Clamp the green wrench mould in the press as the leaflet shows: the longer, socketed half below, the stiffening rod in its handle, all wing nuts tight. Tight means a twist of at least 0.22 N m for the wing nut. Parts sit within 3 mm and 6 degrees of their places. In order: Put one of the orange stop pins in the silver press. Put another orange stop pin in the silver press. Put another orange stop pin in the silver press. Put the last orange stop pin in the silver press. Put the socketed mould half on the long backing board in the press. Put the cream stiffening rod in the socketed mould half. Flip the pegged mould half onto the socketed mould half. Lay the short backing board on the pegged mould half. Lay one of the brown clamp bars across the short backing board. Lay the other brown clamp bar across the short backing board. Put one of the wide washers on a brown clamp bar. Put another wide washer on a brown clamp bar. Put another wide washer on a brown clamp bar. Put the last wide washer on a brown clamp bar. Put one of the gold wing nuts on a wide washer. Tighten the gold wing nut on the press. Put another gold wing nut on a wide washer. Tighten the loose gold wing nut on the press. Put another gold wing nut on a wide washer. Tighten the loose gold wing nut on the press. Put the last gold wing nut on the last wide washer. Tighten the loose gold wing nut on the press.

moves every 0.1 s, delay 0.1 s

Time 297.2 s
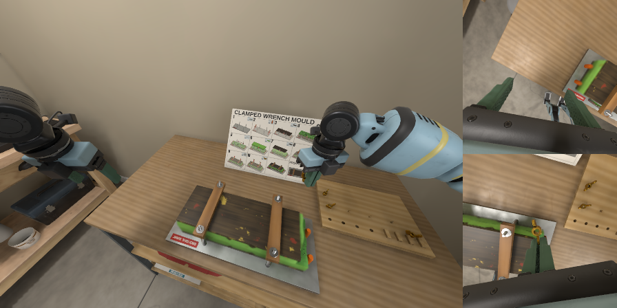C540 R558597328500600499598500519003e620555280 L411583318500598521600500499090e360551253 E500540

R441501513500478500500e454500532
R441501514500477500500e451499529
R441499514501478501500
R441502513501478500500
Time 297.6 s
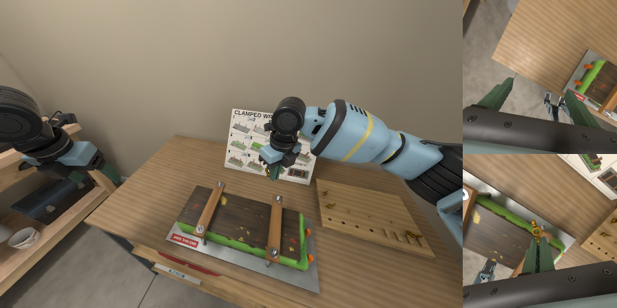C540 R531597334500600499586500551003e600554295 L411583318500598521600500499090e360551253 E500540

R441503514501478500500
R442504514500479501500
R448504513500481501500
R458503510501484500500e457495504
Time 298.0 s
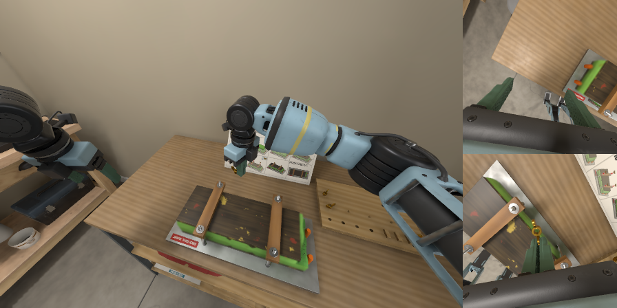C540 R506598340500600499565501576003e575554302 L411583318500598521600500499090e360551253 E500540

R471502507501489500500e470495501
R483502505501493501500e482498500
R493501503
R498501501500499500500
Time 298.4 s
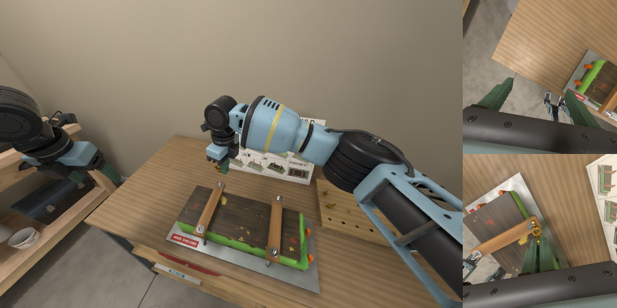C540 R494599343500600500552500585003e560553304 L411583318500598521600500499090e360551253 E500540

hold
hold
R499503497
R498508494
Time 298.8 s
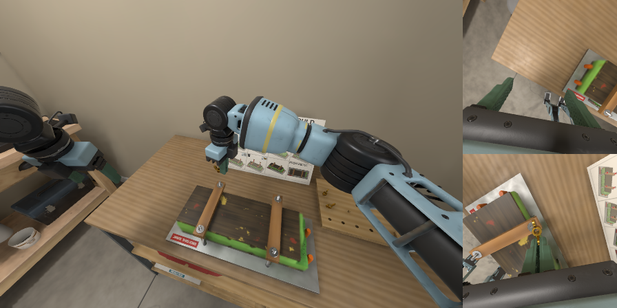C540 R494599343500600500552500585003e560553304 L411583318500598521600500499090e360551253 E500540

R497513491
R497515491
R498514494
R499512498
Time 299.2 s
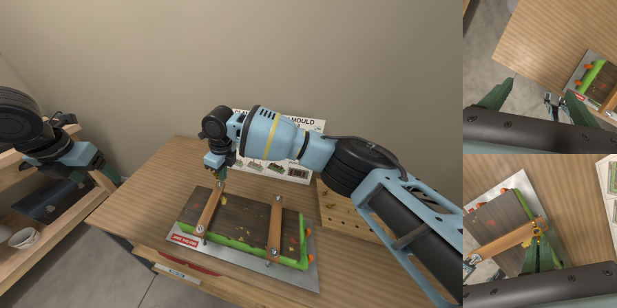C540 R493606339500600500552500585003e560557303 L411583318500598521600500499090e360551253 E500540

R500508500
R500506500
hold
R500503500
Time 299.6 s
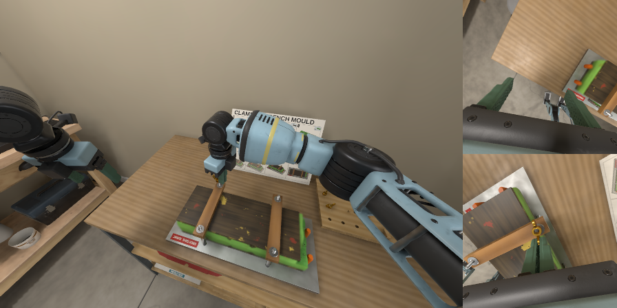C540 R493608339500600500552500585003e560558303 L411583318500598521600500499090e360551254 E500540

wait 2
R499503500
hold
R498503500
R499503499
R500503498
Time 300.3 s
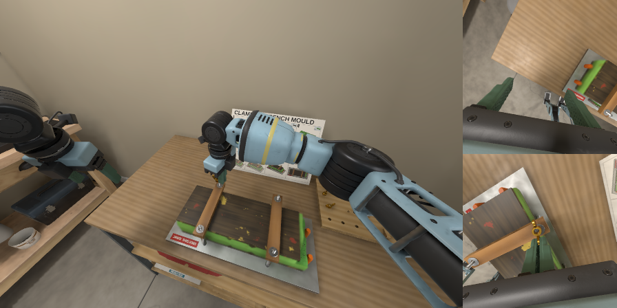C540 R492608339500600500552500585003e560558303 L411583318500598521600500499090e359551254 E500540

R501503498
R502503498
R502503499
R502503500
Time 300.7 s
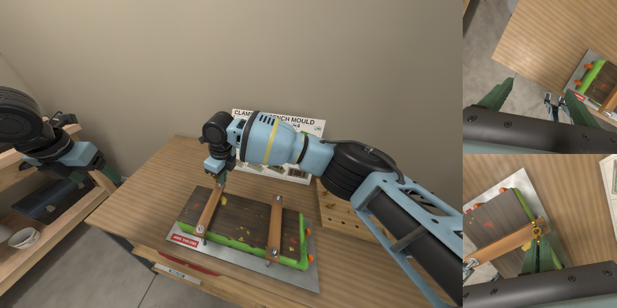C540 R492608339500600501552500585003e561558303 L411583318500598521600500499090e360551253 E500540

R502503501
R501503502
hold
R500503501
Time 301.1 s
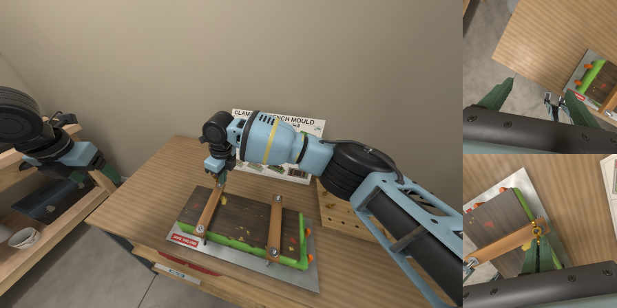C540 R492608339500600500552500585003e560558303 L411583318500598521600500499090e360551254 E500540

R500503500
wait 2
R499503500
R498503501
R498503500
R499503498
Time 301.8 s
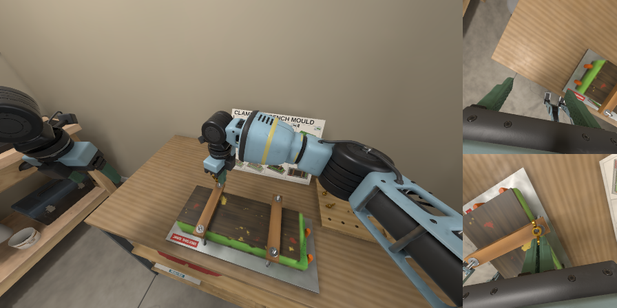C540 R492608339500600500552500585003e560558303 L411583318500598521600500499090e359551254 E500540

R501503497
R502503497
R504503498
R504503500
